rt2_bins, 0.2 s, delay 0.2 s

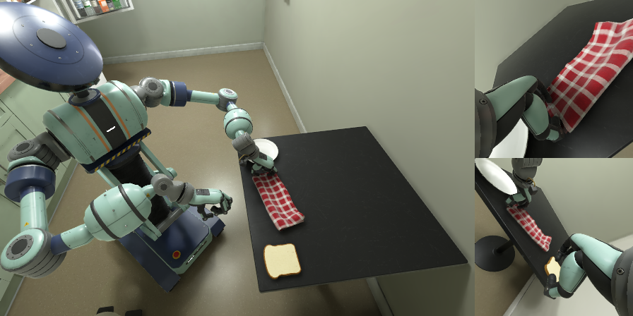R 591 31 152, 37 -8 -93, 52 84 14, 18, tips 17 24 107, 17 70 108, 6 44 75, -10 40 66. L 555 346 -1, -6 -6 -100, -78 -62 9, 19, tips 17 -23 106, 17 -70 106, 7 -44 69, -10 -41 62. Camera 884 -186 826, -44 50 -75, 78 62 -5

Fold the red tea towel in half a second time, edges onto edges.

0 128 128 128 128 128 128 207 128 128 128 128 128 128 128 128 128 128 128 128 129 128 137 130 126 128 187 127 131 129 128 123 129 128 128 131 128 129 131
